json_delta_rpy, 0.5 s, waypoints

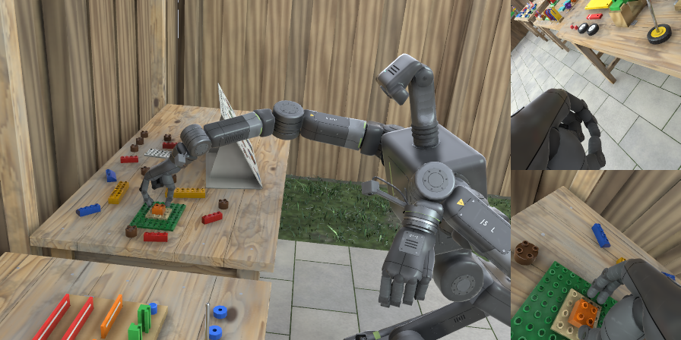R 788 -179 49, 1 2 -100, 98 -21 0, 37, tips 15 19 124, 24 71 126, 5 71 125, -10 42 57, -22 41 51. L 331 480 182, 0 0 -100, -54 -84 0, 0, tips 16 -40 106, 20 -52 107, 7 -44 67, -10 -41 60, -21 -40 55. Base. Camera 665 1186 724, -11 -92 -38, -99 9 6

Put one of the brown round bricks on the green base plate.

{"right": {"position": {"x": -37.0, "y": -1.9, "z": 163.6}, "rotation": {"roll": -0.4, "pitch": 0.3, "yaw": 0.0}, "grip": 0.46, "thumb": {"thumb_x": 0.0, "thumb_y": -2.0, "thumb_z": 0.0}, "index": {"index_x": 0.0, "index_y": 5.4, "index_z": 0.0}, "middle": {"middle_x": 0.7, "middle_y": 4.8, "middle_z": 0.0}, "ring": {"ring_x": 0.0, "ring_y": -2.1, "ring_z": 8.3}, "little": {"little_x": 0.6, "little_y": -1.9, "little_z": 7.1}}, "left": {"position": {"x": -0.2, "y": 0.2, "z": -0.4}, "thumb": {"thumb_x": 1.3, "thumb_y": -1.2, "thumb_z": -0.6}, "index": {"index_x": 0.1, "index_y": 1.4, "index_z": -0.8}, "middle": {"middle_x": 0.0, "middle_y": -0.2, "middle_z": -0.3}, "ring": {"ring_x": -0.3, "ring_y": -0.7, "ring_z": -0.3}, "little": {"little_x": -0.3, "little_y": 0.0, "little_z": 0.4}}}
